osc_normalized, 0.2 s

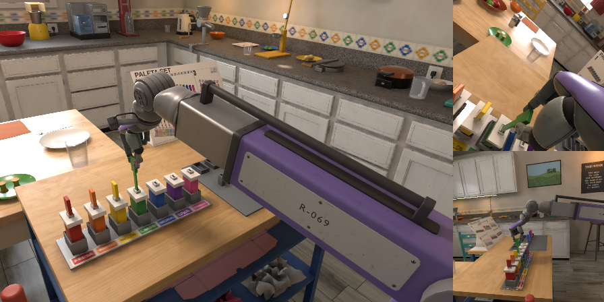R 724 135 189, -1 0 -100, 100 -1 -1, 2, tips 15 31 122, 16 63 122, 7 32 70, -8 28 65, -17 31 56. Base. Camera 39 409 589, 68 -57 -46, -62 -78 4

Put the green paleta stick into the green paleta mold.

[-0.003, -0.003, -0.164, 0.000, 0.000, 0.000, 1.00, 0.000, 0.000, 0.000, 0.000, 0.000, 0.000, 0.000, 0.000, 0.000, 0.000, 0.000, 0.000, 0.000, 0.000, 0.000, 0.000, 0.000, 0.000]
